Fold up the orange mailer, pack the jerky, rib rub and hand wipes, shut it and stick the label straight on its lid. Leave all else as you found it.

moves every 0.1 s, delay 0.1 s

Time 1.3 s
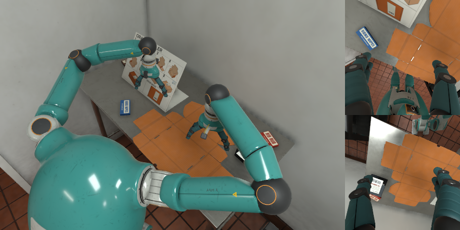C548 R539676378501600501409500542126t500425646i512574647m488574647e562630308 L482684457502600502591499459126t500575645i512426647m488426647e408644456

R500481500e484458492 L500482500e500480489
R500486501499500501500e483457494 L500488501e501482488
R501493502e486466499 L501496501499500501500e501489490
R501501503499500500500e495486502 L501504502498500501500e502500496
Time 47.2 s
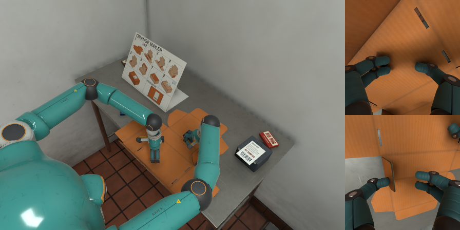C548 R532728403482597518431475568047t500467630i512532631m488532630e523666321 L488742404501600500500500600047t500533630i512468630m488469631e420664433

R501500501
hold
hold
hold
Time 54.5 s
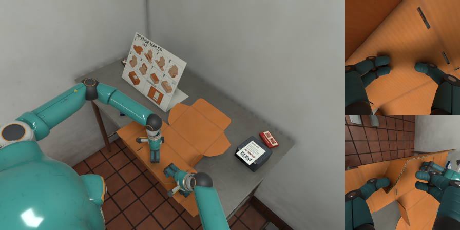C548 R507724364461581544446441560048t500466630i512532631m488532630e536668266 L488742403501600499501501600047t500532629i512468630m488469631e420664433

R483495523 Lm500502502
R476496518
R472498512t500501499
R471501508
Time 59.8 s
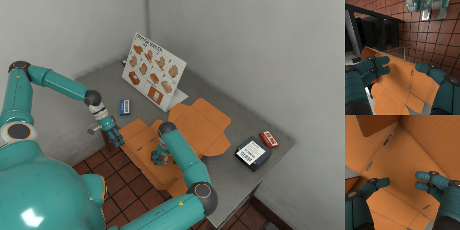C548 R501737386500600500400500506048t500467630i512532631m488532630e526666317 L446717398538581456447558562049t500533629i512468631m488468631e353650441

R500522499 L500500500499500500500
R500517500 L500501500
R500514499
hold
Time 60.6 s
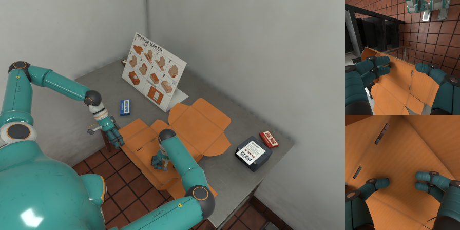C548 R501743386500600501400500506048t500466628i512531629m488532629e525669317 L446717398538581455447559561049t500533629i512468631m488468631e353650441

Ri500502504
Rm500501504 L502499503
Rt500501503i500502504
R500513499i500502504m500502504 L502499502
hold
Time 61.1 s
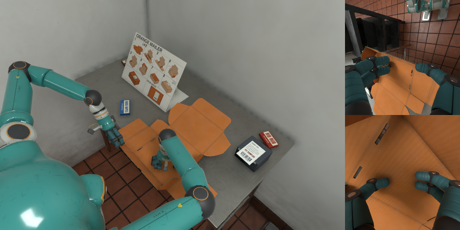C548 R501743386500600501400500506048t500466629i512531630m488531630e525669317 L446717399538581455447559561049t500533629i512468631m488468631e353650441

Ri500503504
Rt500502503 L501501501
Ri500503504 L501508501
L500518501
Ri500503504 L500529502
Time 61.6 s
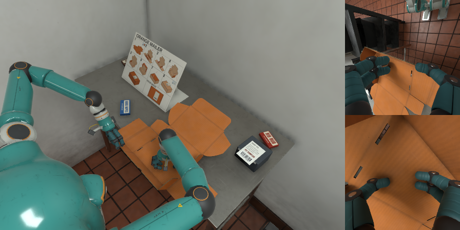C548 R501742386500600501400500506047t500467630i512532630m488532630e525669317 L446720398538581455447559561049t500533629i512468631m488468631e354652442

L501536503
Rm500502503 L506525509
Ri500504504 L512506516501500500500e507502503
Rt500501502 L516492521e509496502
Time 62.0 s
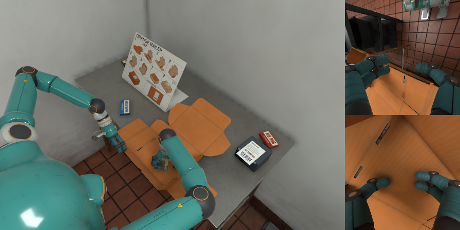C548 R501742386500600501400500506047t500467630i512532630m488532631e526669317 L449730402538581455447559562049t500533629i512468631m488468631e357657443

Rm500503503 L518487523
L522487522
Rt500500502 L524490520
L528492515t500499500
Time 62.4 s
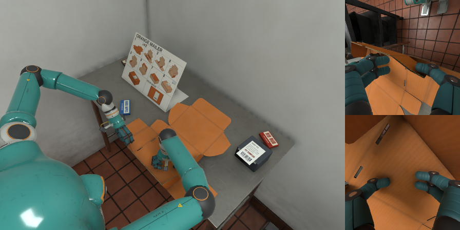C548 R501742386500600501400499506047t500467630i512532631m488532631e525669317 L457725410538581455447559562049t500534630i512468631m488468631e363658444

L530495509
L530496499
L529495491e527500502
L523495482
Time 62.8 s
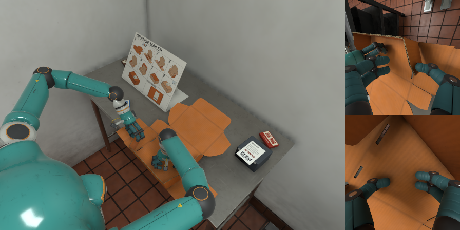C548 R501742386499600501400499506047t500467630i512532631m488532631e525669317 L470722410538581455447559562049t500534630i512468631m488468631e374660446

L516495475
Ri500505504 L509497471
Rt500499502 L505500470
L500504472
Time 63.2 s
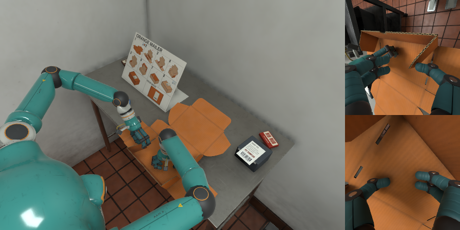C548 R501742386499600501400499506047t500467630i512532631m488532631e526669317 L474721398538581456447558562049t500533630i512468631m488468631e381659446

L498506476
L496508479
L496506483
L499492495e500492500
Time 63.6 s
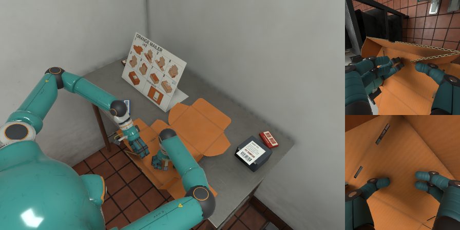C548 R501742386499600501400499506047t500467630i512532631m488532631e526669317 L472723388538581456447558562048t500533630i512468631m488468631e383660445

L504474509t500499501e497484500
L506466519t500500501e494482500
L506469524500500501500
Ri500506504 L507476536502499502500t500500499
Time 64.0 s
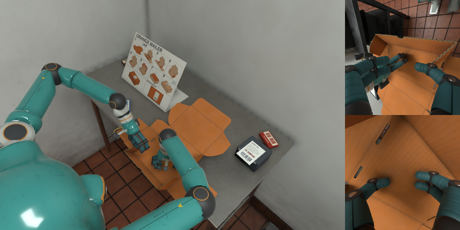C548 R501742386499600501400499506047t500467630i512532631m488532631e526669317 L474711394538581456447558562048t500533631i512468631m488468631e381653445

Rt500500502 L506484548503500503500t500500499
L506488555503500503500
L506491556504500503500
Rm500504502 L509499554504500503500
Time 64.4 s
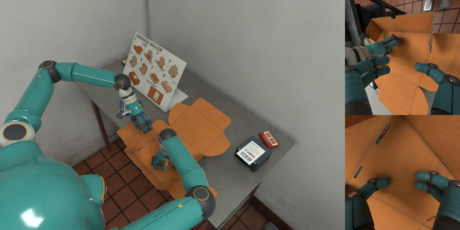C548 R501742386499600501400499506047t500467630i512532631m488532631e526669317 L476704416535585460445553565048t500533630i512468631m488468631e381652445

L512508551502500503500e515504499
L516521546501500502500e521510499
L519529544e525517498
Ri500506504 L520534543e529522496
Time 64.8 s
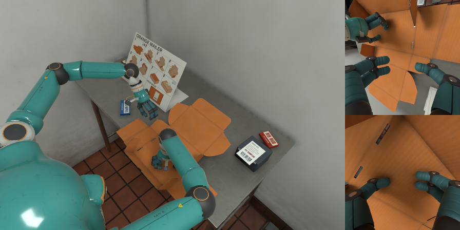C548 R501742386499600501400499506047t500468630i512532630m488532630e526669317 L482712437532587462444550566048t500533630i512468631m488468631e390657445

L521532543e533521492
L517528535
L513521526
L508512515
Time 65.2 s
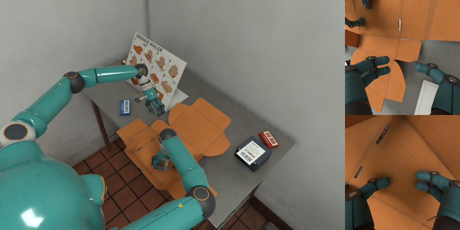C548 R501742386499600501400499506047t500468630i512532630m488533630e526669317 L489723451532586461444550566048t500533630i512468631m488468631e404665441

L503505506
Rm500503503
hold
hold
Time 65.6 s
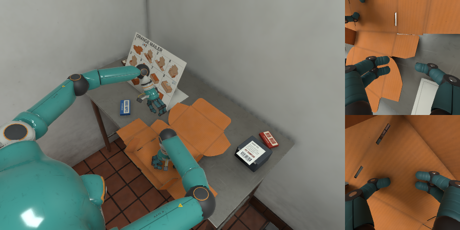C548 R501742386499600501400499506047t500468630i512532630m488533631e526669317 L490724453532587462443550566048t500533630i512468631m488468631e405665441

hold
L501502501
Rm500502503 L501503501
hold
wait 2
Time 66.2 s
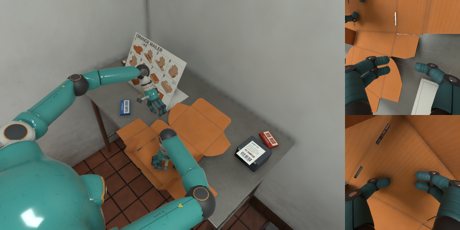C548 R501742386499600501400499506047t500468630i512532630m488532631e526669317 L490724453532587462443550566048t500533630i512468631m488468631e405665441

Rm500502502 L501507501
L500514500
L500522499
L501527498
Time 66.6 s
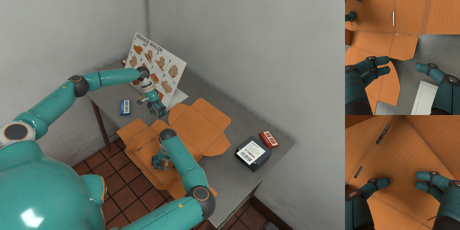C548 R501742386499600501400499506047t500468630i512532630m488532631e526669317 L489730452532587462443550566048t500533630i512468631m488468631e405668440

L503527497500499499500
L504522495
L509513491
L512505487e508498497
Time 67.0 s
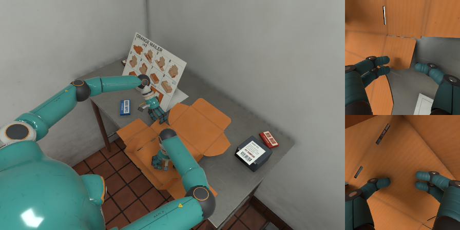C548 R501742386500600501400499506047t500468630i512532630m488532631e526669317 L491737450534587463443550565048t500533629i512468631m488468631e406673439

L511500483500500501500e505495499
L507494483500500501500t500501501e499493502
L502483486501500501500e493487506
L497475486502500502500e490481507
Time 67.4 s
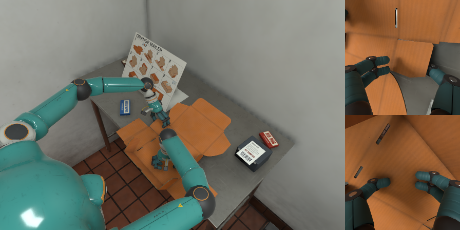C548 R501742386499600501400499506047t500468630i512532630m488532630e526669317 L494734442532588464442548566049t500534630i512468631m488468631e405669440

L499476483504500504500
L505478480505500505500t500499499
L513486478506500506500
L519493477507500507500t500498499
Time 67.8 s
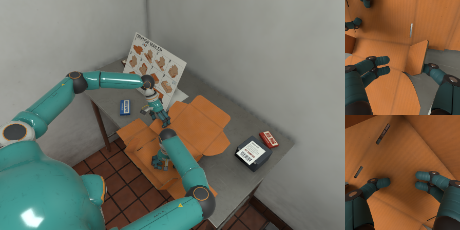C548 R501742386499600501400499506047t500468630i512532630m488532630e526669317 L495725434526592472439538569050t500534630i512468631m488468631e407661440

L523500478507500507500t500498499
Rt500500502 L524506481507500507500
L524512483506501506500t500498499e534498480
L523517486506500505500
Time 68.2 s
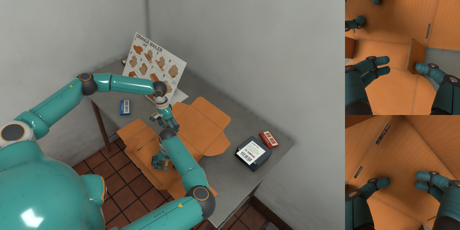C548 R501742386499600501400499506047t500468630i512532630m488532630e526669317 L505727425516597481436525573049t500534629i512468631m488468631e421659433

L520521490505500504500
L515520494503500503500
L502504500501500500500
Rm500501503 L488486505499500498500t500499501
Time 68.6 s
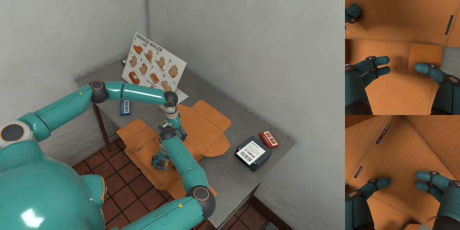C548 R501742386499600501400499506047t500468630i512532630m488533630e526669317 L510732421512598486435518574047t500532629i512468631m488468631e429661427

L479481513497500497500
L477485517496500497500t500500502
L481490516496500498500t500501501
L487494512497500498500t500501500
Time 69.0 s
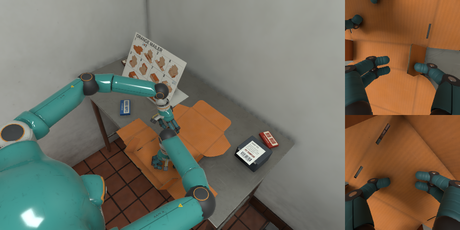C548 R501742386499600501400499506047t500468630i512532630m488532631e526669317 L501725427517597482436524573047t500532630i512468631m488468631e417658435

L494499508
Rm500501502
L501501501
hold
hold
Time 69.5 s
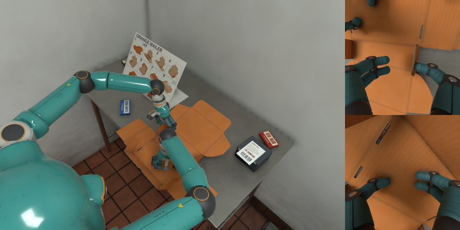C548 R501742386499600501400499506047t500468630i512532630m488532631e526669317 L499724429518597481437526573048t500533630i512468631m488468631e415658437

L509503506501500499500e506498496
L518505512503500496500
L528507519506501493500
L533510522507501492500
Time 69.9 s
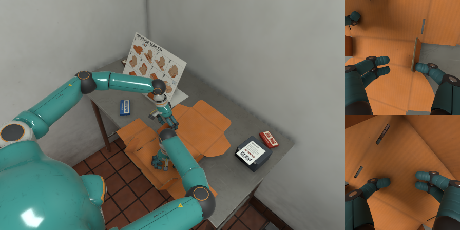C548 R501742386499600501400499506047t500468630i512532630m488532631e526669317 L505725432522596484438526574048t500533630i512468631m488468631e419659434

L527510517507500492500
L515509509506500494500
L499506497503500496500
Ri500506505 L486502487
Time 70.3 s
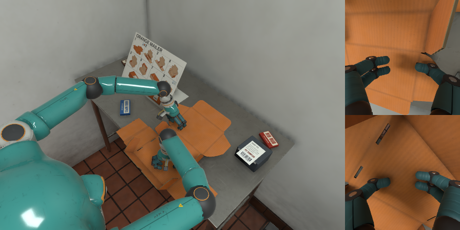C548 R501742386499600501400499506047t500468630i512532630m488532631e526669317 L514728438531595493441525577048t500533630i512468631m488468631e421661433

L479496484e478486513
L479491483
L480490482
L480494480
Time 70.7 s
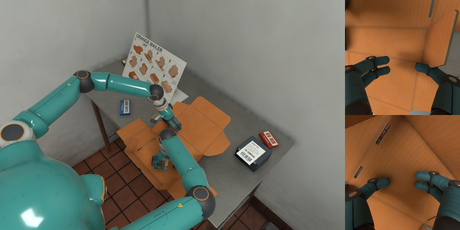C548 R501742386499600501400499506047t500468630i512532631m488532631e525669317 L506724431533594494441525577048t500533629i512468631m488468631e412655438

L480498477498500502500t500501500
L481502477497499503500
L482507477496499503500
L483510479496500503500t500501501
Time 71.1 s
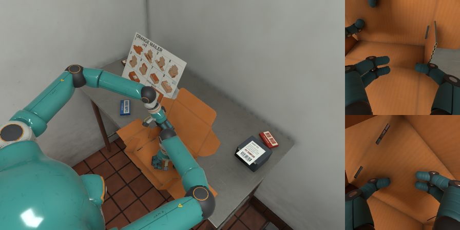C548 R501742386499600501400499506047t500468630i512532631m488532631e525669317 L497722421530595493441524577048t500533629i512468631m488468631e407652440

Ri500507504 L486513484496500503500e496501502
L491514489496499503500
L496516494494499506500t500501502
L500518498491500509500
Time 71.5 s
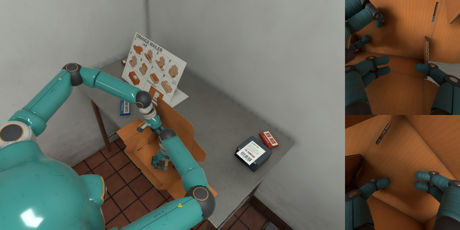C548 R501742386499600501400499506047t500468630i512532630m488532631e525669317 L492723415526596491439524576047t500532628i512468631m488468631e407651440

L501518501486500512500
L501517501483499515500t500502504
L502517501482499516500
Rt500501502 L502517501482500515500t500504505
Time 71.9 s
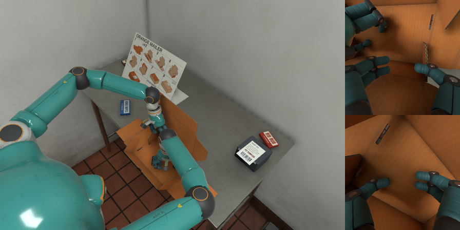C548 R501742386499600501400499506047t500468630i512532630m488532631e525669317 L493723415506597476434522572047t500531627i512468631m488468631e417655435

L501517500484500512500
L500517500487500508500t500504505
L499517500491500503500
L499517499494500500500t500503504
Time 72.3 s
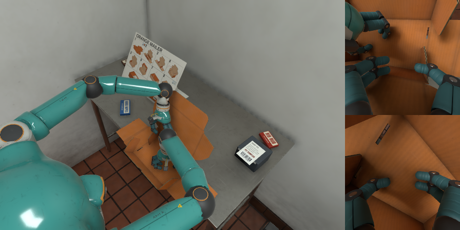C548 R501742386499600501400499506047t500468630i512532630m488532631e525669317 L493723415489592461430520568047t500532628i512468631m488468631e426660430

Lt500502504
hold
R499513499
R499505499
R499494499
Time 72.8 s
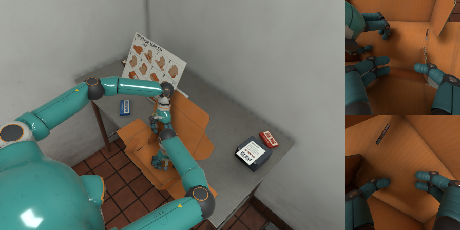C548 R501742386500600501400500506047t500468630i512532631m488532631e526669317 L493723415488591461429520568046t500531628i512468631m488468631e426660429

R499478499i500507504 Lt500502504
R501461501t500499499i500502501m500500499e502474498
R502455502i500496497m500499498
R501457501t500499498i500494496
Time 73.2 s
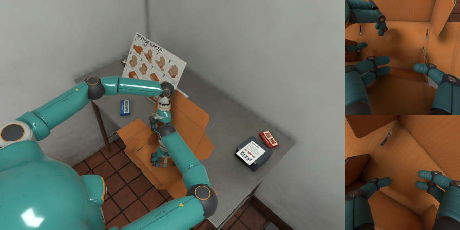C548 R501730386500600501400500506050t500468631i512538635m488533632e527660316 L493723415489592461429520568045t500530628i512468631m488468631e426659429

R500460499499501500500t500499499i500495497
R500463495499503499500
R499477482497509496500
R498492469496516493500 Lt500503503
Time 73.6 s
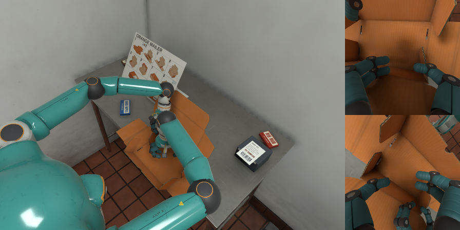C548 R501713383502600500401502510048t500467630i512533631m488532631e528652314 L493723415489591461429520568045t500530628i512468631m488468631e426659429

R497500461495520492500e507488484
R497503458495522491500e506488485
R497505456494523491500
R497505456494524491500
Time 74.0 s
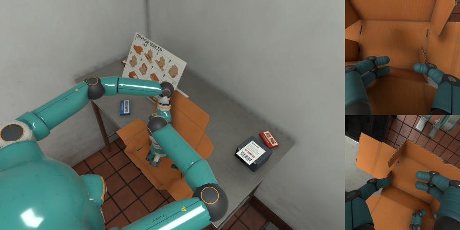C548 R499712365514599491409517539048t500467630i512533631m488532631e530647307 L493723415489591461429520568045t500530628i512468631m488468631e426660430

R497505456494523491500
R497504457494522491500
R498503466496518492500
R499503477497513495500
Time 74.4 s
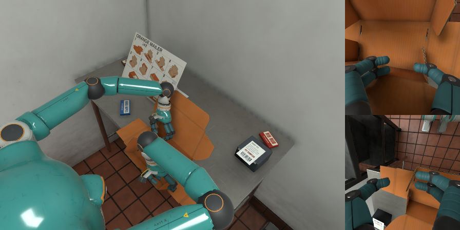C548 R498713345523595478430532564048t500467630i512533631m488532631e532645302 L493723415489591461429520568045t500530628i512468631m488468631e426660430

R500503489498508498500
hold
R501502501499500500500
hold
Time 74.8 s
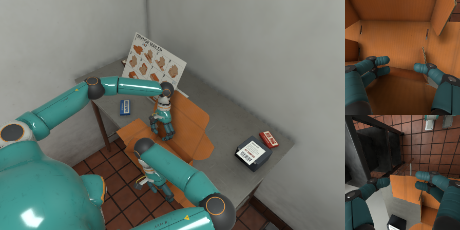C548 R497714341524594474438535570048t500467630i512533631m488532631e532645301 L493723415489591461429520568045t500530628i512468631m488468631e426660430

R502502502
R505507502
R508512502
R513516504499501500500
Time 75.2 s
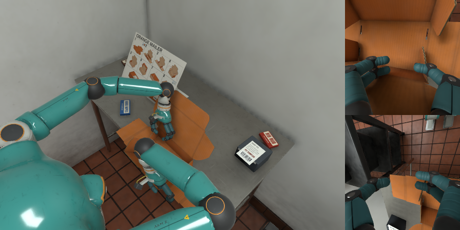C548 R498715341524593473438536570048t500467630i512533631m488532631e532647301 L493723415489591461429520568045t500530628i512468631m488468631e426660430

R518516508
R522511514
R524504520e499500503
R525502522e498499505
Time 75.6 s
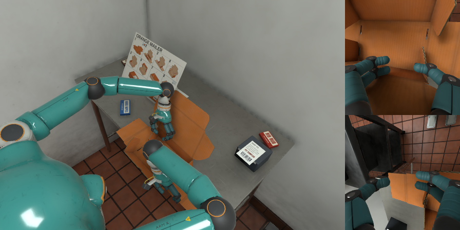C548 R506720345524593473439536570048t500467630i512533631m488531630e533649301 L493723415489591461429520568045t500530628i512468631m488468631e426660430

R525504522e498502507
R525504522e498503508
R524504522e497503509
R523505520500500500500
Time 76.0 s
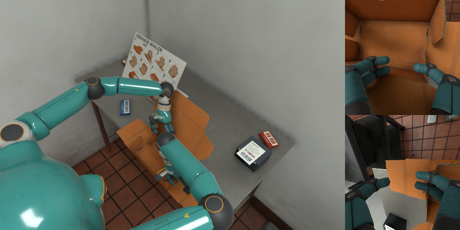C548 R517721354524593473438536570048t500467630i512532631m488532630e532650304 L493723415489591461429520568045t500530628i512468631m488468631e426660429

R520508517
R513511513
R506512509
R500512508500500501500
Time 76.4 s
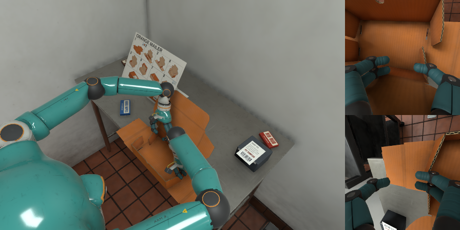C548 R523724361523593473438536570047t500467630i512531630m488532630e530653308 L493723415489591461429520568045t500530628i512468631m488468631e426659429

R496512508501500501500
R496510505
Ri500507503
Ri500510504m500504502
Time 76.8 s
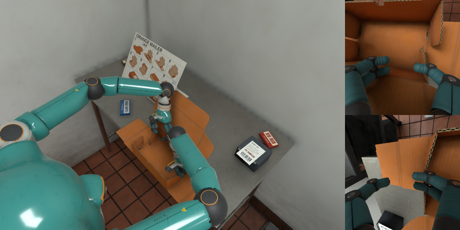C548 R523726363522594475438533571043t500467630i512525628m488529629e530654308 L493723415489591461429520568045t500530628i512468631m488468631e426660429

Ri500511505m500505502
Ri500513505m500506502 L498516499496500498500
Ri500514506 L496510499498500495500
Ri500515506m500507503 L492502499501500491500
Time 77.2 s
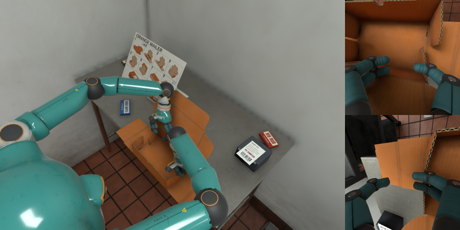C548 R523726363521595475438532571043t500467630i512526628m488529629e530654308 L492723415490592463430520568045t500530628i512468631m488468631e424659430

Ri500516506m500508503 L486489501504500487500e459483525
Ri500517506 L480478504507499484500
Ri500517505m500507503 L467475508505497484500t500501500
Ri500516504m500506502 L453482511501496486500t500500499
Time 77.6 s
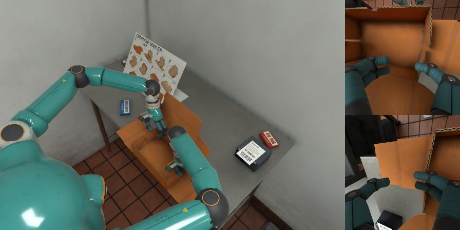C548 R523725363521595476437532571048t500467630i512530631m488533631e531654308 L483715417511596473434527570048t500533631i512468631m488468631e403650441

Ri500516504 L447490515499495488500
L448495517498495490500t500500499e425492506
Rm500503502 L450505520496495492500t500500499e433495499
Rm500502501 L451515523495495494500e439499494
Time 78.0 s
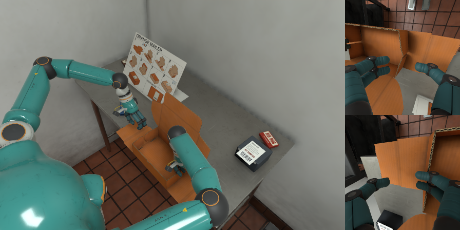C548 R523725363521595476437532571050t500467630i512532631m488535631e531653308 L461713425529592473434540564048t500533630i512468631m488468631e370646444

Ri500513503m500501501 L452520526495495495500
L455520526495495496500
Rm500500501 L464517520496496497500
L474512515497497498500
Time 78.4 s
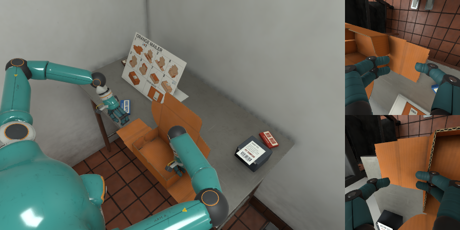C548 R522725363521595476437532571049t500467630i512532631m488534631e530653308 L442720435537587469433549556048t500533630i512468631m488468631e349646439

Ri500512503m500500501 L487507508
L497504503
L501502501
hold
L501502501
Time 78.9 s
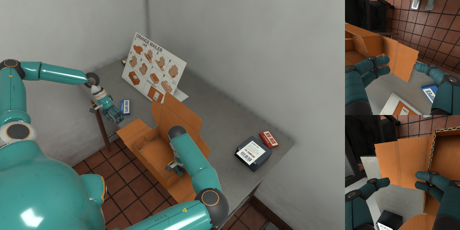C548 R522725363521595476437532571048t500467630i512532631m488532631e530653308 L438721437538587468432550554048t500533630i512468631m488468631e347646438

L501509501
Ri500512503 L501517502
Rm500501500 L501527503
L501534503
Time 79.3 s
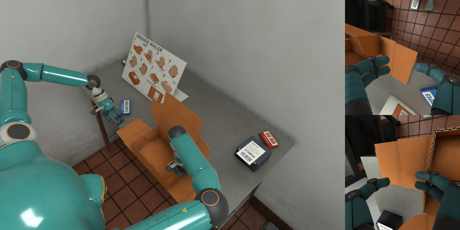C548 R522725364521595476437532571048t500467630i512532631m488532631e530653308 L438728437538587468432550555048t500533630i512468631m488468631e348649439

Ri500511503 L501537503500500499500
L501535503e510513505
Rm500502501 L505525497
L511514490
